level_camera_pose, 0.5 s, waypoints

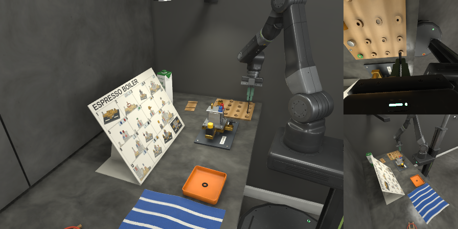R 414 551 1212, -11 97 -24, 92 1 -39, 4. Base. Camera 664, -2 46 89, 100 4 0
R604638553489597476592501461004 B500500500

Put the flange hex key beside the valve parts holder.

R603639551489597476592501461000
